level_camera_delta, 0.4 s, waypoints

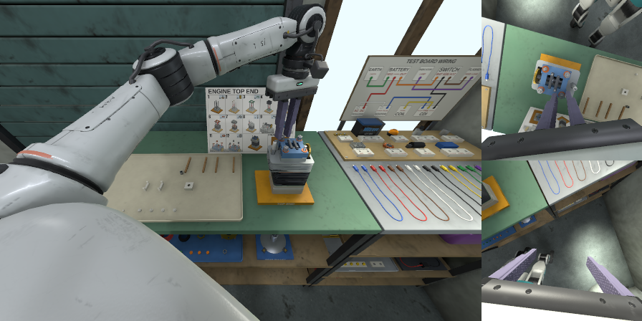R 438 206 25, 0 100 0, 83 0 -56, 128. L 131 271 429, 0 100 -1, -92 0 -39, 22. Base. Head 34 42. Camera 505, 0 67 74, 100 0 0

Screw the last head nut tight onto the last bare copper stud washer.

R500500500 L466486504500476500503 B500500500
